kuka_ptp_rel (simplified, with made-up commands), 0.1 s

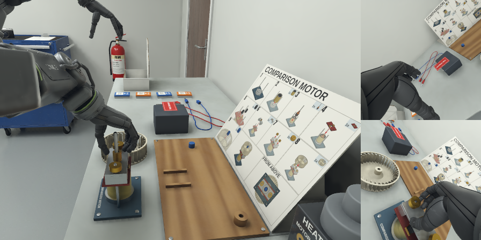R joints 103 38 -107 131 55 -64 78, 435 -41 972, 0 0 -100, 90 43 0, 31, tips 13 17 104, 18 66 106, 3 56 103, -10 61 102, -23 63 91. L joints 43 115 -20 118 107 -67 19, 383 420 1169, 0 0 -100, -100 0 0, 81, tips 13 10 103, 18 -89 104, 3 -90 105, -11 -90 102, -24 -88 86. Torso joints 703. Base. Camera 487 -562 1266, 16 90 -40, 99 -16 4

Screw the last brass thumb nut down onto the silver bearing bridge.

R: PTP_REL {A1 -0.21, A2 -1.30, A3 0.41, A4 -0.77, A5 0.16, A6 -0.39, A7 0.40}
R: GRIP(28.6)
R: SET_index({index_x -0.3, index_y -1.2, index_z -0.4})
R: SET_middle({middle_x 0.1, middle_y 2.1, middle_z 0.5})
L: PTP_REL {A1 -0.07, A2 -0.03, A3 0.06, A4 -0.01, A5 -0.03, A6 -0.01, A7 0.03}
